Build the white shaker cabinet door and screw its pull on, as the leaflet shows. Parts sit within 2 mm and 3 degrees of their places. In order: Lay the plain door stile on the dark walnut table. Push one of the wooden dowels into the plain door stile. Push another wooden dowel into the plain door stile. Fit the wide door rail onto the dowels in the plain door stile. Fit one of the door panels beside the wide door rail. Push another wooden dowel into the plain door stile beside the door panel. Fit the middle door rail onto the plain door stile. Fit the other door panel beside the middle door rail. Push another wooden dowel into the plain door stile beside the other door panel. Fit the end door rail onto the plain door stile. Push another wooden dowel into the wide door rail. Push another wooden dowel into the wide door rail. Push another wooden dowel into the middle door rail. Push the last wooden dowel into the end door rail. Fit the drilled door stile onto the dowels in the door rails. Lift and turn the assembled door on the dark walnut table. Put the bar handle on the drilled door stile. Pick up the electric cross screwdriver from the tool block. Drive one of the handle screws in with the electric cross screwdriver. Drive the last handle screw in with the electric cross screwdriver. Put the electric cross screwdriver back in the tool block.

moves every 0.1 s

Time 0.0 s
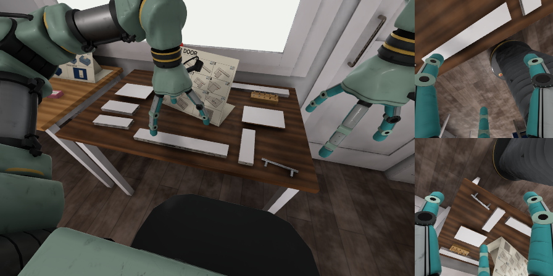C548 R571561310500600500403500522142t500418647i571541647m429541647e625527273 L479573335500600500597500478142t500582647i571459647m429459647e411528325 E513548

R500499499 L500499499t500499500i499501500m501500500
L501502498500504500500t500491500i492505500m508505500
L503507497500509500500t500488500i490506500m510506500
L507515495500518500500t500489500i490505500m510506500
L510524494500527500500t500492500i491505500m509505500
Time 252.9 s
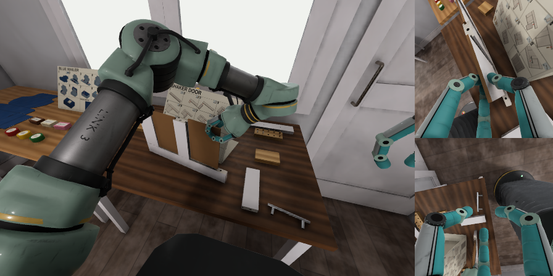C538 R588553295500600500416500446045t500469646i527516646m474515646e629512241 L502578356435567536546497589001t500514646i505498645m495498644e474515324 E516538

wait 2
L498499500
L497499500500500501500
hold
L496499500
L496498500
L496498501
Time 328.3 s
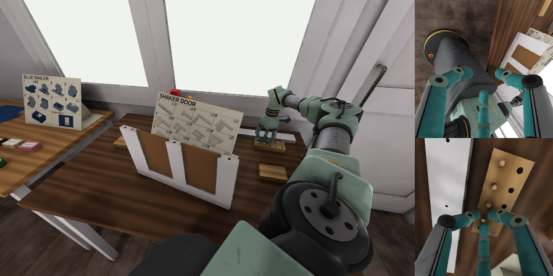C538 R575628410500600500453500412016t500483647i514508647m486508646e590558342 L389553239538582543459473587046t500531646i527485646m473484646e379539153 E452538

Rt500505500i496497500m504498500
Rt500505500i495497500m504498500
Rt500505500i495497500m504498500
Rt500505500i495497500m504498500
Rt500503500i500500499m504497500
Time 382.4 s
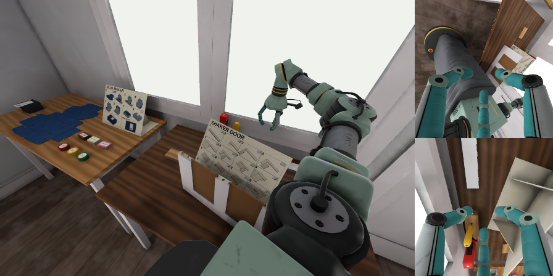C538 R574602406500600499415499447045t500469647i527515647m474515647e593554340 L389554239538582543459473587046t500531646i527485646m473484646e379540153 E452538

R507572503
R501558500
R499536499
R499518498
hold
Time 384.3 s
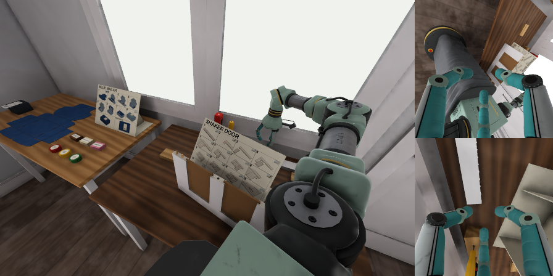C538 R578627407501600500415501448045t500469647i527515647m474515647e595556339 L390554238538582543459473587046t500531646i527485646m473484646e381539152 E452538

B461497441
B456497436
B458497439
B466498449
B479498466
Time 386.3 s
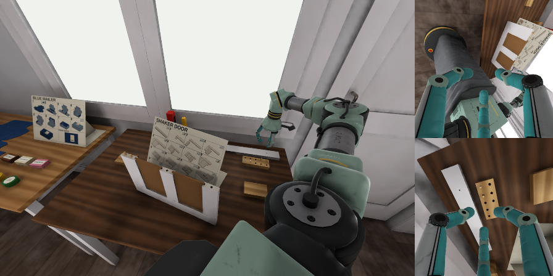C538 R577632408500600500415500448035t500475647i522513647m478513647e592556341 L389553239538582543459473587046t500531646i527485646m473484646e379540153 E452538

R501565499t500509500i492495500m508495500
R502565499t500504498i494496497m506496497
R503555498t500503500i497498500m503498500
R503534498t500503499i497498499m503498499
R502517498t500506498i494497497m506497497
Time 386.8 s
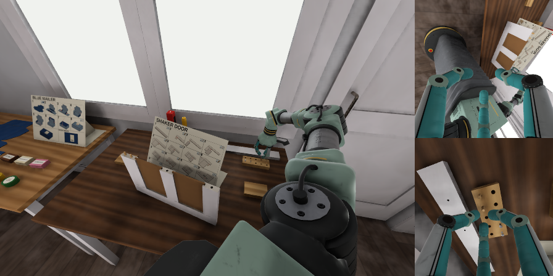C538 R578653408500600500415500448018t500483646i515508646m485508646e586562345 L389554239538582543459473587046t500531646i527485646m473484646e379540153 E452538

Rt500499500i500501500m500501500
Rt500502499i498499499m502499499
Rt500504499i495497498m505497498
hold
R500501499
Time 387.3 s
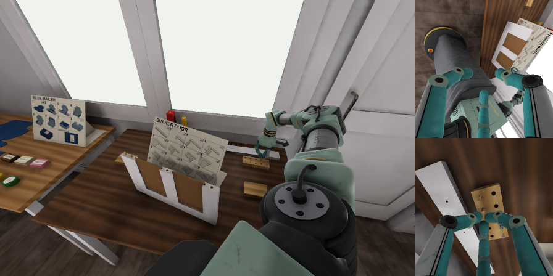C538 R578655408500600500415500448003t500489644i508505643m492505643e585562346 L389554239538582543459473587046t500531646i527485646m473484646e379540153 E452538

R500505499t500495502i506503503m494503503
R500511499
R500515499t500495502
R500516499
R500514499
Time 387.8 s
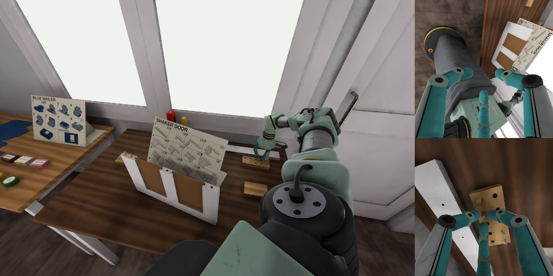C538 R578660408500600500415500448016t500484646i514508646m486508646e583565347 L389554239538582543459473587046t500531646i527485646m473484646e379540153 E452538

R500510499
hold
hold
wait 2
Rt500505500i497498500m503498500
hold
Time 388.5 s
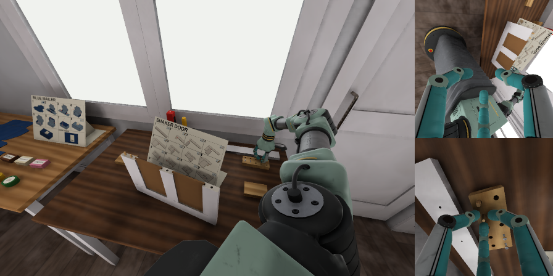C538 R578662408500600500415500448016t500485647i514508646m486508646e582566348 L389554239538582543459473587046t500531646i527485646m473484646e379540153 E452538

Rt500505500i496498500m504498500
Rt500505500i496498500m504498500
Rt500505500i496498500m504498500
Rt500505500i496498500m504498500
Rt500502499i498499499m502499499
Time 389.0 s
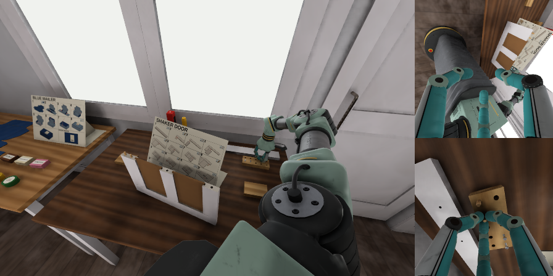C538 R578662408500600500415500448005t500491647i510506647m490506647e582566348 L389554239538582543459473587046t500531646i527485646m473484646e379540153 E452538

Rt500505497i494496496m506496496
Rt500506495i492495494m508495494
Rt500506496
Ri493496496m507496496
hold
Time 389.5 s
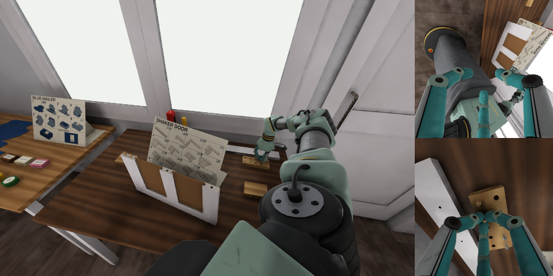C538 R578662408500600500415500448003t500492646i509505646m491505646e582566348 L389554239538582543459473587046t500531646i527485646m473484646e379540153 E452538

hold
hold
hold
hold
hold
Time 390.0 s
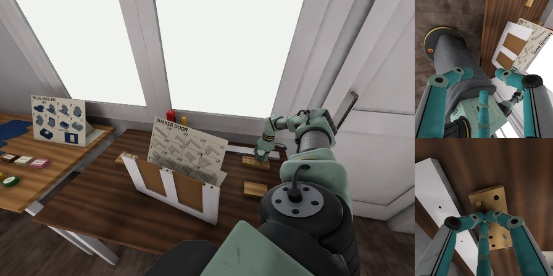C538 R578662408500600500415500448003t500492646i509505646m491505646e582566348 L389554239538582543459473587046t500531646i527485646m473484646e379540153 E452538

hold
hold
R500492498
R500483498
R500469498500501500500
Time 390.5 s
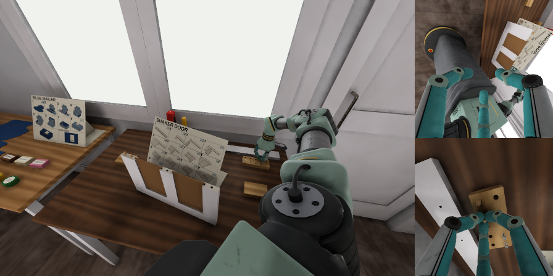C538 R578661408500600500415500448003t500492646i509505646m491505646e582565347 L389554239538582543459473587046t500531646i527485646m473484646e379540153 E452538

R500455498
R499440499
R500428499
R500419499
R500415498
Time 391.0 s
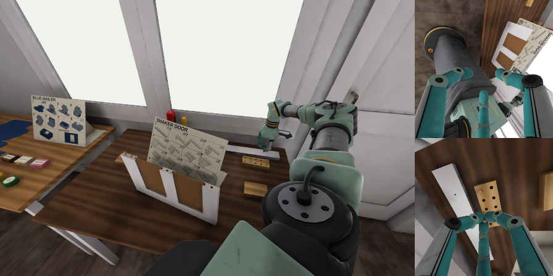C538 R577642408500600500414500449003t500492646i509505646m491505646e591558342 L389554239538582543459473587046t500531646i527485646m473484646e379540153 E452538

R500414498
R499414498
R494415495499499500500
R486418490499498500500
R470429482499495500500
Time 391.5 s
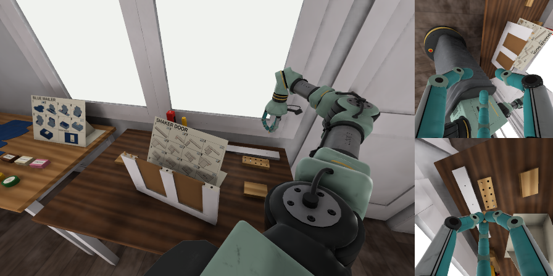C538 R576606407500600500415500448003t500492646i509505646m491505646e594553339 L389554239538582543459473587046t500531646i527485646m473484646e379540153 E452538

R455442473500493500500
R441460466500491500500
R432476460500489500500
R428489458499489500500
R427496456499488500500
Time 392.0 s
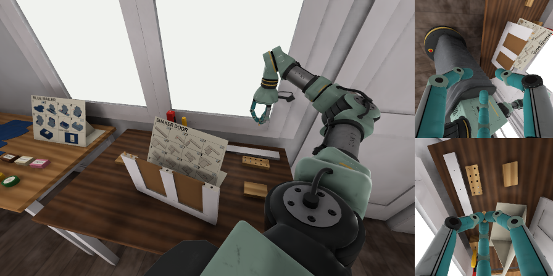C538 R555590395501600501421501439003t500492646i509505646m491505646e593552340 L389554239538582543459473587046t500531646i527485646m473484646e379540153 E452538

R426498456499488501500
R426499456499488501500
R427499456499488501500e470505523
R427499456499488501500e463504526 Le501498500
R427499456499489500500e457502527
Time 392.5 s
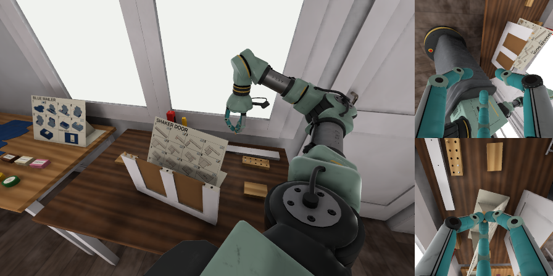C538 R526590378500600500432500427003t500492646i509505646m491505646e585554347 L389554239538582543459473587046t500531646i527485646m473484646e379540153 E452538

R427499456500489500500
R427498456500489500500 L500499499
R427498457500488501500
R427499457499488501500
R427499457499488501500t500505498i492496496m508497496e428499522 Le499500502
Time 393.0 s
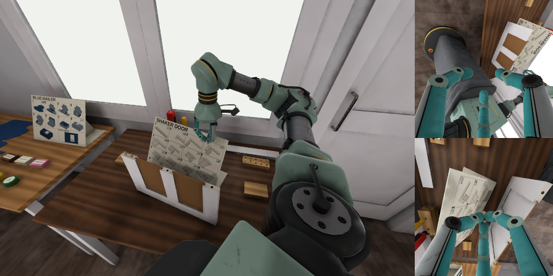C538 R497590362500600500444501417003t500492646i509505646m491505646e563555357 L389554239538582543459473587046t500531646i527485646m473484646e379539153 E452538

R427499456499489500500
R428500457500489500500
R432507459500489501500e426499507
R440516464500490501500e434507504
R458525474500493501500e454513500
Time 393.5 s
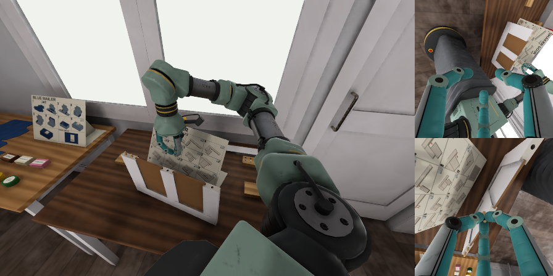C538 R470592346501600500457500410003t500492646i509505646m491505646e535554362 L389554239538582543459473587046t500531646i527485646m473484646e380539153 E452538

R477529485
R492524493
hold
hold
hold
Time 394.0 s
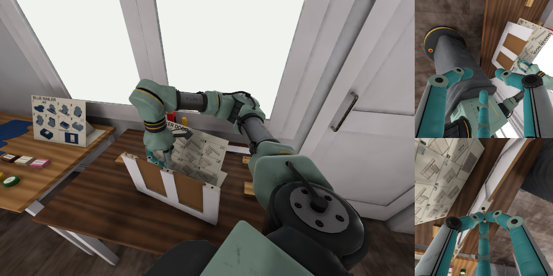C538 R464601342500600500460500408003t500492646i509505646m491505646e528560362 L389554239538582543459473587046t500531646i527485646m473484646e380539152 E452538

R501499500
hold
hold
hold
R503499501
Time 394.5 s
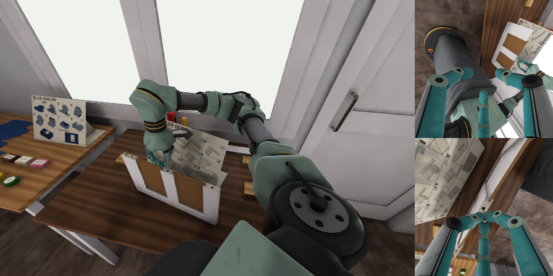C538 R464601342500600500460500408003t500492646i509505646m491505646e529560362 L389554239538582543459473587046t500531646i527485646m473484646e380539152 E452538

hold
R503499501
hold
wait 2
R501501499
R501503499
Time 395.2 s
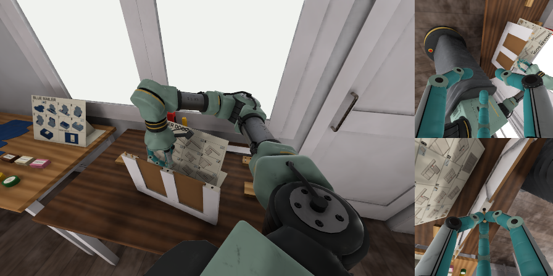C538 R464601342500600500460500408003t500492646i509505646m491505646e529560362 L389554239538582543459473587046t500531646i527485646m473484646e380539152 E452538

R501505499
R502506500
R502506500
R502505500
R501504499
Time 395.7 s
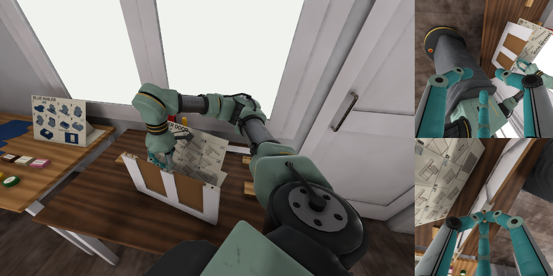C538 R464603342500600500460500408003t500492646i509505646m491505646e530561362 L389554239538582543459473587046t500531646i527485646m473484646e380539152 E452538

hold
R501502499
R501502500i492497496m507496496
R501502500
R501502500
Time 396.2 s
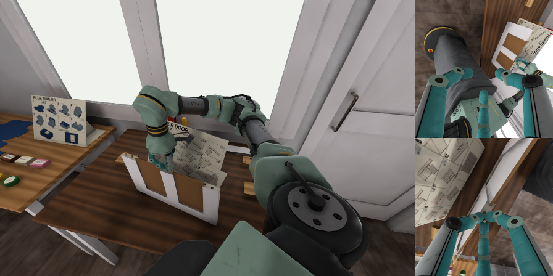C538 R464604342500600500460500408003t500492646i509505646m491505646e530562362 L389554239538582543459473587046t500531646i527485646m473484646e380539152 E452538

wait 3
Rt500504498i494497497m505497498
Rt500501499i498499499m502499499
Rt500499500i501500500m499500500
Rt500498500i502501500m498501500
Rt500497500i503502500m497502500
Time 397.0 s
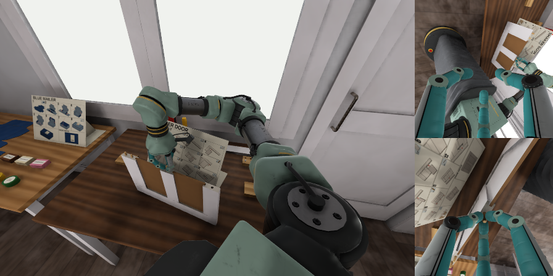C538 R464605342500600500460500408007t500490646i511506646m490506646e530563362 L389554239538582543459473587046t500531646i527485646m473484646e380539152 E452538

Rt500496500i503502500m496503500
Rt500487500i510506500m490506500
Rt500481500i515509500m485509500
Ri512507501m488507501
Rm492505501
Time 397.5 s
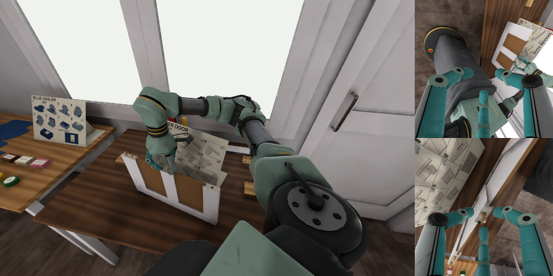C538 R464605342500600500460500408042t500470646i525514646m475514646e530563362 L389554239538582543459473587046t500531646i527485646m473484646e380539152 E452538

hold
hold
Ri501501500
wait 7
R501500499
R500504496
R499511493500499500500
R499523493
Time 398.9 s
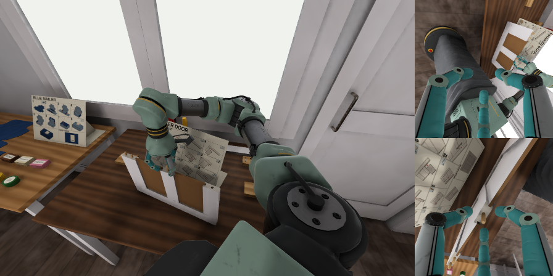C538 R464606342500600500460500408046t500469646i527516647m473515647e529564362 L389554239538582543459473587046t500531646i527485646m473484646e380539152 E452538

R500536496
R501546498
R501549499
R502543500
R501534500
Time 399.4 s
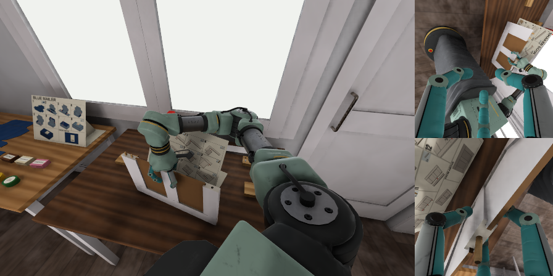C538 R463623341500600500461500408046t500469646i527516647m473515647e530573361 L389554239538582543459473587046t500531646i527485646m473484646e380539152 E452538

R501524500
R501517499
R501513499
R502514499
R502515500
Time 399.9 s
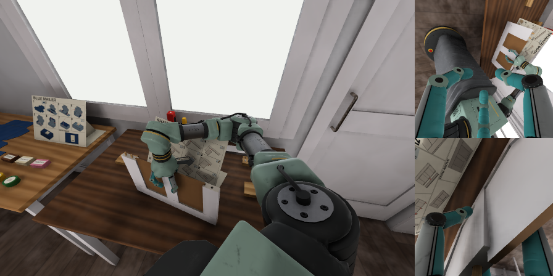C538 R463629341499600500461500408046t500469646i527516647m473515647e531577360 L389554239538582543459473587046t500531646i527485646m473484646e380539153 E452538

R502517500
R502519500
R503520500
R503519500
hold
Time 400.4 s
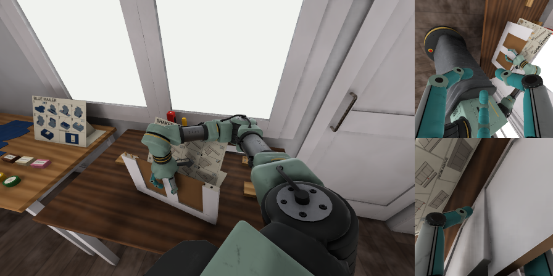C538 R462631342499600501461500408046t500469646i527516647m473515647e530579361 L389554239538582543459473587046t500531646i527485646m473484646e379539154 E452538

hold
hold
R504510500
R504501499
R503486499
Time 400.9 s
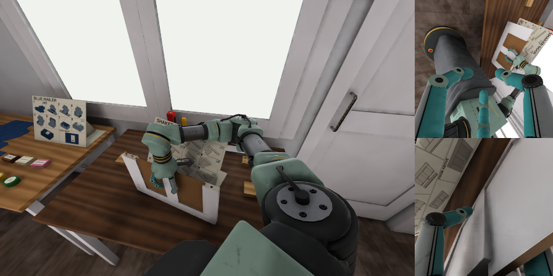C538 R463631342499600501461500408046t500469646i527516647m473515647e531578360 L389554239538582543459473587046t500531646i527485646m473484646e379539154 E452538

R503467499
R502443500
R502423499
R504414499
R509416502
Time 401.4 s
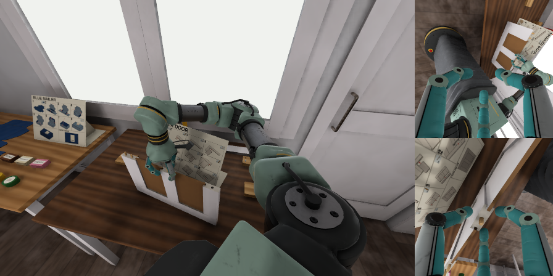C538 R464607341500600500461500408046t500469646i527516647m473516647e529566362 L389554239538582543459473587046t500531646i527485646m473484646e380539152 E452538

R529439514499497500500
R552465527499495499500
R571487537499493499500
R581496541500492500500
R583498542500492500500
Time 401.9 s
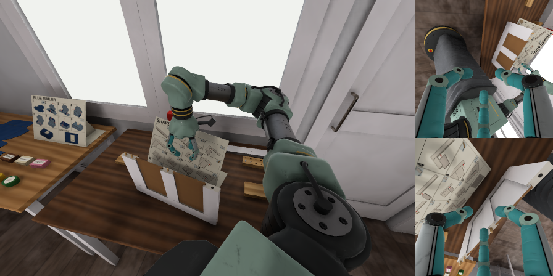C538 R485596352500600500468500405046t500469646i527516647m473516647e549555361 L389554239538582543459473587046t500531646i527485646m473484646e380539152 E452538

R583499541500492500500
R582499541500492500500
R581499541500492500500
R581499541501492500500
R582499542501491499500
